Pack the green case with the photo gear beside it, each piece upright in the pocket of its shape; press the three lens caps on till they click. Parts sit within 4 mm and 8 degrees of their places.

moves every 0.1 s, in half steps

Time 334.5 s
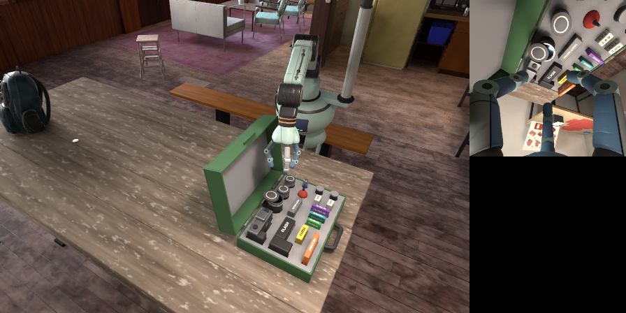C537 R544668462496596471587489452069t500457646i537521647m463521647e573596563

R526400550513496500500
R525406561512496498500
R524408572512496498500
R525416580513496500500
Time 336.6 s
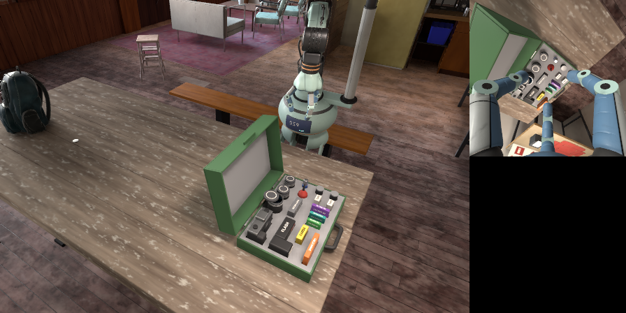C537 R565635497500600500592500461070t500457646i537521647m463521647e585570582

B502521510
B503524512
B503527513
B503529513
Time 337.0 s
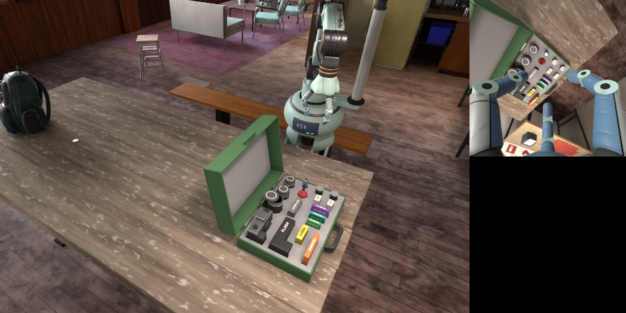C537 R578634489500600500593500464070t500457646i537521647m463521647e595570576

B504532515
B504534516
B504535517
B504537517
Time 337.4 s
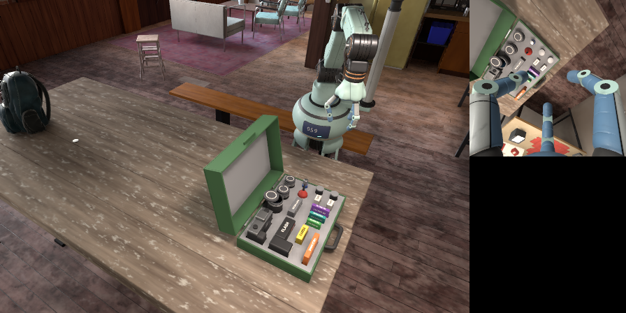C537 R598634480500600500595500469070t500457646i537521647m463521647e610570567

B504538518
B504538518
B504538518
B504538518
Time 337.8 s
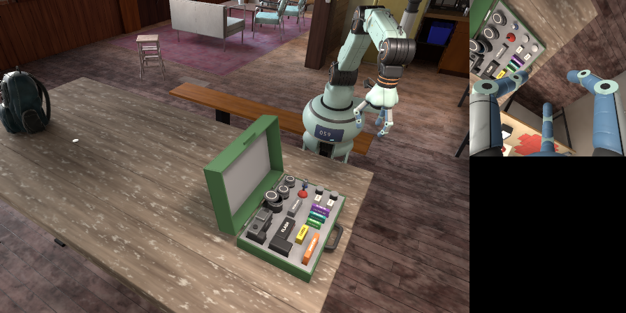C537 R620634470500600500597500474070t500457646i537521647m463521647e627570558

B504538518
B505538518
B505536517
B504535516
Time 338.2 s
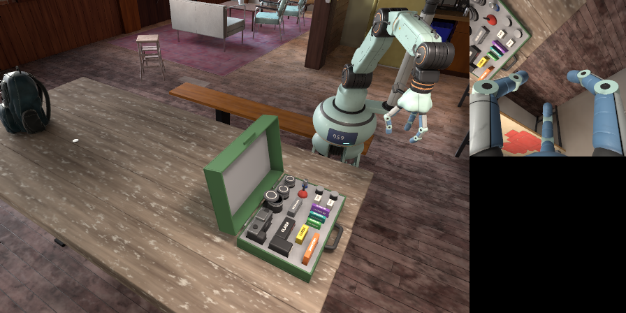C537 R642634462500600500598500479070t500457646i537521647m463521647e645570550

B503533515
B503531514
B503528513
B503526512
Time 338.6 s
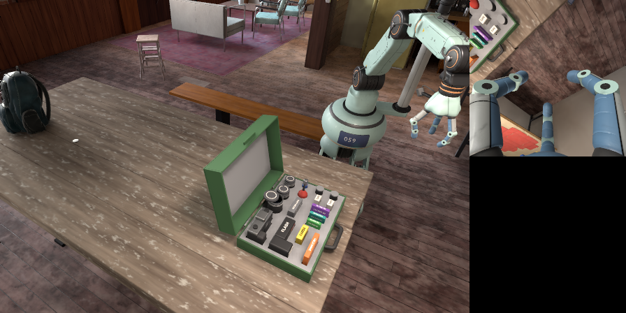C537 R658634457500600500599500483070t500457646i537521647m463521647e659570544

B503523511
B503519509
B502516508
B501513506
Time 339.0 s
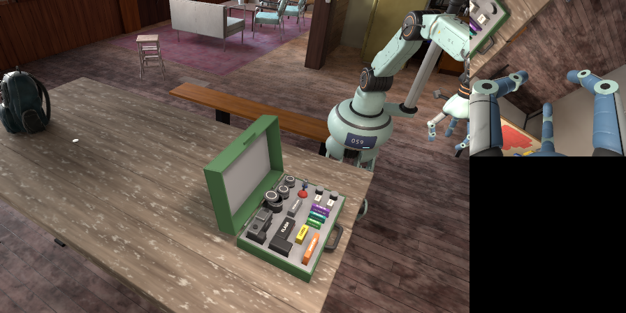C537 R671634453500600500599500486070t500457646i537521647m463521647e669570541

B501509505
B501505503
B502502501
B510501500
